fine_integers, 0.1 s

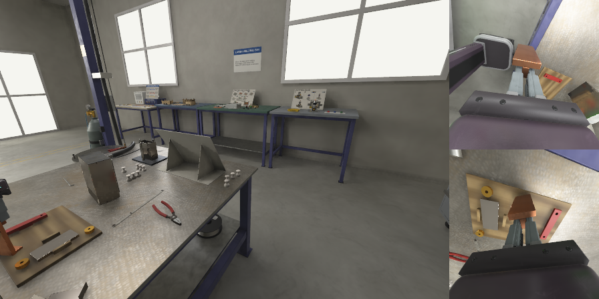R 495 13 143, 0 0 -100, -22 97 0, 12. L 337 296 323, 0 -1 -100, 100 0 0, 12. Base. Camera 246 -823 527, 90 29 -33, 30 -95 -2
49452,1333,14281,-3539,31202,-22,1179,33724,29605,32261,22143,22199,-173,1181,0,0,0

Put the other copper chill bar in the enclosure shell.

49449,1255,14780,-3541,31234,-55,21,33705,29592,32515,22168,22223,-111,0,12,20,-3
